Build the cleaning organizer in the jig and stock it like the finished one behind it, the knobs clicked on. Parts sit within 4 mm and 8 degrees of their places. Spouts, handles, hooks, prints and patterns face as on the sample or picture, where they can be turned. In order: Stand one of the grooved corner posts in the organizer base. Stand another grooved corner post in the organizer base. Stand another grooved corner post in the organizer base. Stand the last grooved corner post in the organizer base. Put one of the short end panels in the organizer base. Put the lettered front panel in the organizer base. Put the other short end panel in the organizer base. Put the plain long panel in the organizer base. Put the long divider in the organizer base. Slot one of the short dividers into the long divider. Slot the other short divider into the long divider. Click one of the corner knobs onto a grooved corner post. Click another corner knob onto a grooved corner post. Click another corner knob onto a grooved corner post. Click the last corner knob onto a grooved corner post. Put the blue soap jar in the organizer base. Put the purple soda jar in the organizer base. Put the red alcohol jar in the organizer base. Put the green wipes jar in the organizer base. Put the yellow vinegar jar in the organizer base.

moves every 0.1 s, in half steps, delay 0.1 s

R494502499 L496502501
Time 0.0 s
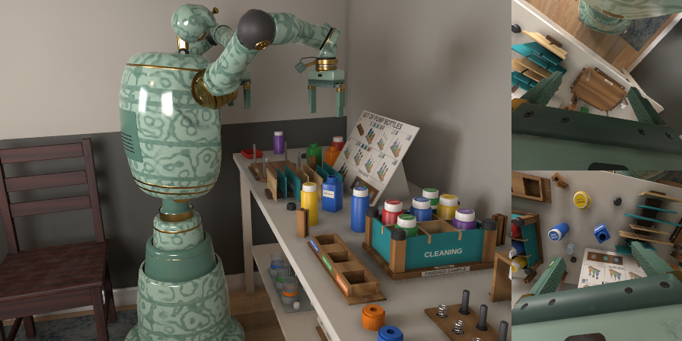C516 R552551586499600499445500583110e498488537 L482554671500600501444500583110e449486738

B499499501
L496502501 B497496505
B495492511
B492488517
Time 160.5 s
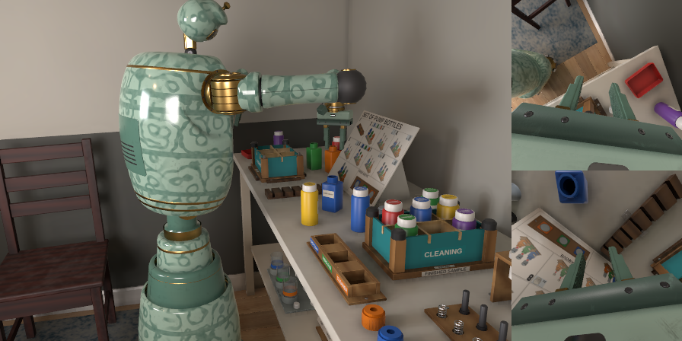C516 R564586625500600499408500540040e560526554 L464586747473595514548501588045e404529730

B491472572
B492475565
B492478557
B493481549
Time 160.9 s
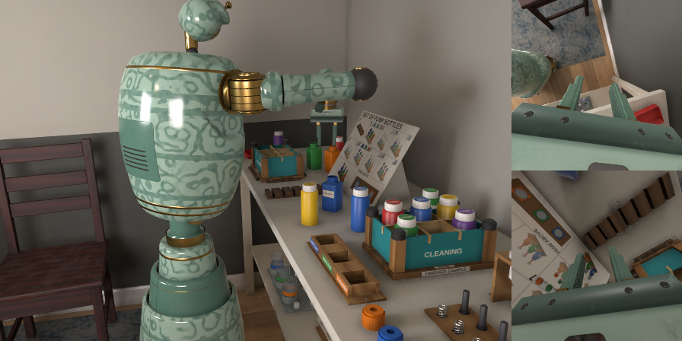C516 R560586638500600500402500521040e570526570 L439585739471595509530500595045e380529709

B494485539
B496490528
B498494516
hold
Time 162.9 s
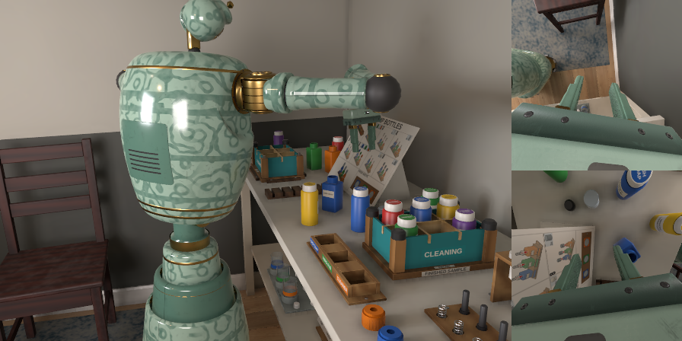C516 R585580588507599487413500451054e572528524 L419585730470595504515500599045e368529694

R609490417493476495500
R614490422493476495500
R616490424495476493500
R614490424495478493500
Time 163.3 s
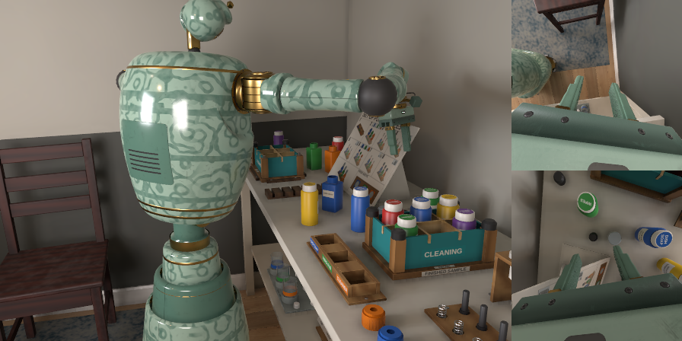C516 R609579571513598485423500436054e567528514 L419585730470595504515500599045e368529694

R612490425495478493500
R612494427495476493500
R609504429497476493500
R594536437497480493500
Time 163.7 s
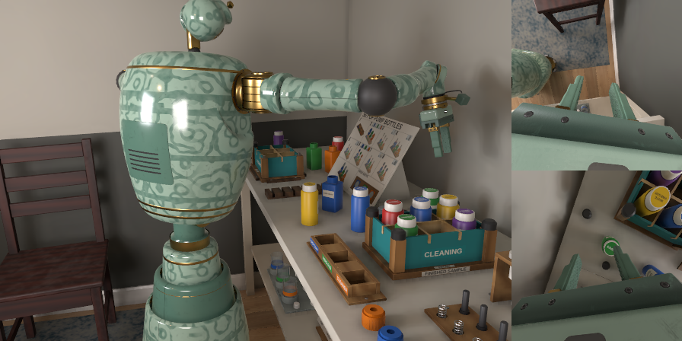C516 R634577556518597484435500424054e567528515 L419585730470595504515500599045e368529694

R574574450497484493500
R543606468497490493500
R514622486e526524556
R497622495
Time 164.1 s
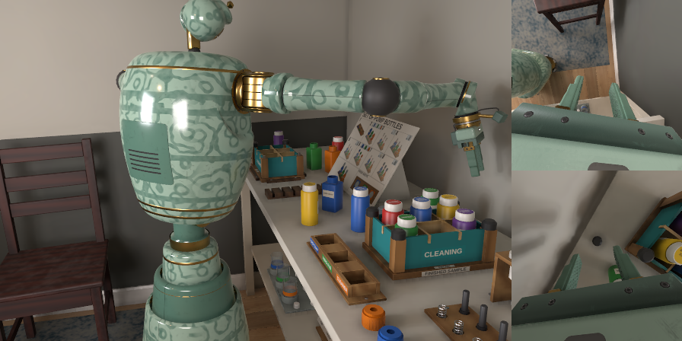C516 R651592546522596485444500417054e570530520 L419585730470595504515500599045e368529694

R494606497
R490580499
R490552501
R490524501
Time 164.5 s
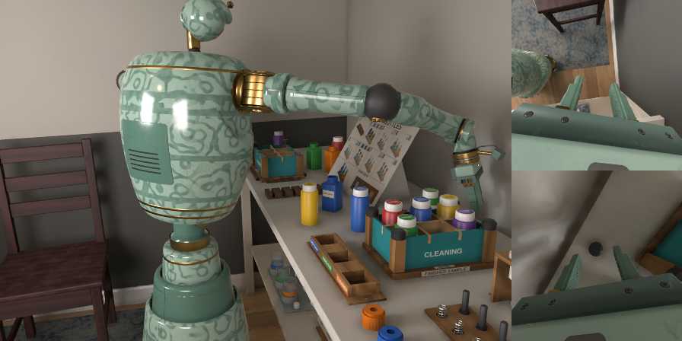C516 R652613545523596485445500417054e572534526 L419585730470595504515500599045e368529694

R488506500
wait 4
R488496500
hold
hold
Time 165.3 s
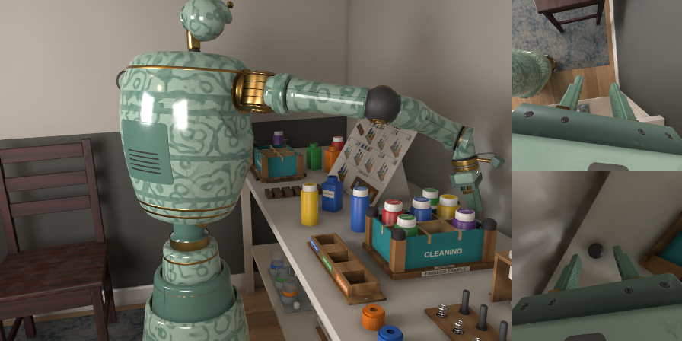C516 R652618546524596485445501417054e573535527 L419585730470595504515500599045e368529694

R493520503
R495544505
R493552505498500500500
R488540500
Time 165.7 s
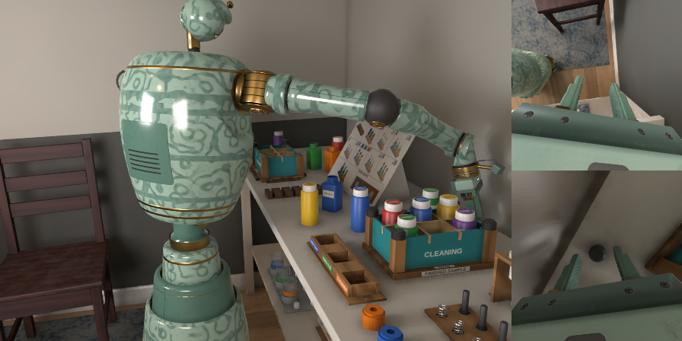C516 R653625546523596485444500417054e574538531 L419585730470595504515500599045e368529694

R484520500
hold
hold
hold
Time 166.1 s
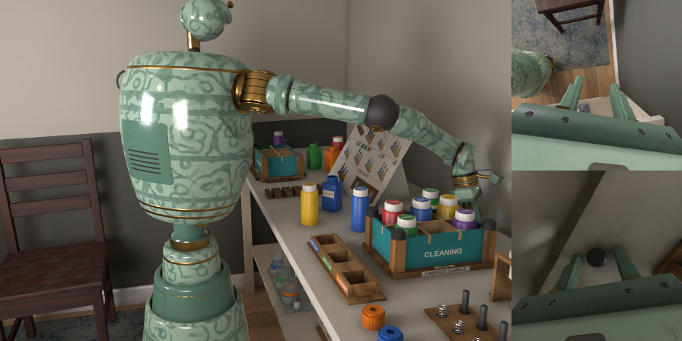C516 R653630546523596485444500417054e575541535 L419585730470595504515500599045e368529694

R486492502500500500460
R484492502500500500460
R484494502500500500461
hold
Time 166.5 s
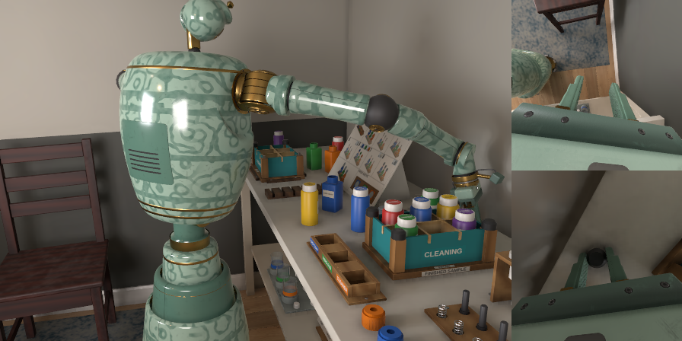C516 R653630546523596485444500417030e575541535 L419585730470595504515500599045e368529694

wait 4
R483494504
hold
R483494504
hold
hold
R484474502
R486448502
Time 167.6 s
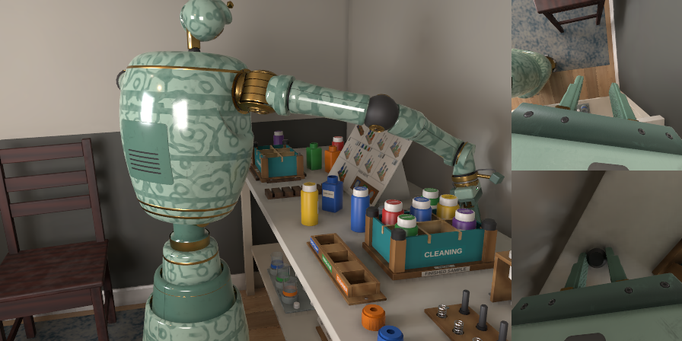C516 R653630546523596485444501417030e575541535 L419585730470595504515500599045e368529694

R486414502
R485390504
R483376508
R478374511
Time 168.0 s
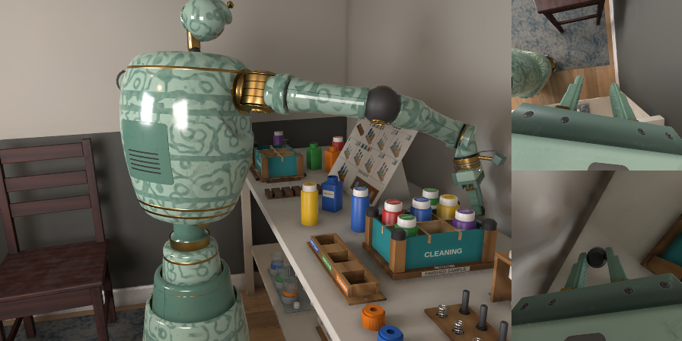C516 R654613546524596485444501417030e573534527 L419585730470595504515500599045e368529694

R458386524
R432404537
R408442551
R392478563
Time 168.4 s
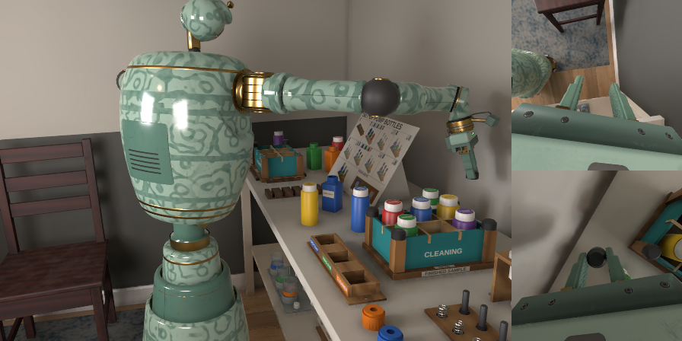C516 R647589550525596485444501417030e569529517 L419585730470595504515500599045e368529694

R383500570500500502500
R381506570
R379510569
R378510571
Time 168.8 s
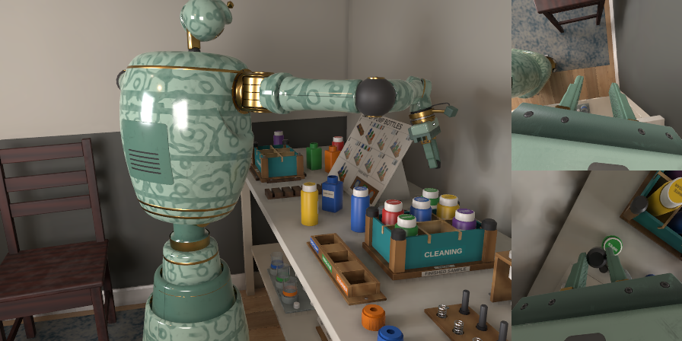C516 R624587563526595485445502417030e565528511 L419585730470595504515500599045e368529694

R378510571
R378510571
R378510571
R378510573
